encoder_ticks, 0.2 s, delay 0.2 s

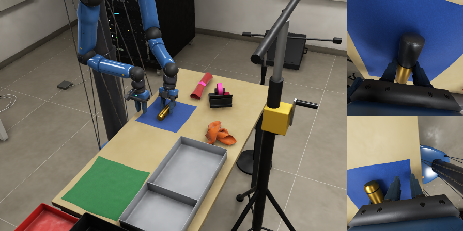R joints 2 -26 116 0 -91 -92, 273 -223 48, 0 0 -100, -100 0 0, 27. L joints -43 10 75 15 -72 -50, 379 -143 23, 0 -34 -94, 100 -1 0, 42. Torso joints 844. Base. Camera 1190 -1476 1165, -40 69 -60, 89 46 -6
2071,1754,3372,2045,1016,1003,27,1556,2159,2905,2223,1232,1475,42,844,0,0,2048

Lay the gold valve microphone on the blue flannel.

2070,1754,3372,2045,1016,1003,27,1556,2160,2904,2223,1232,1475,57,844,0,0,2048
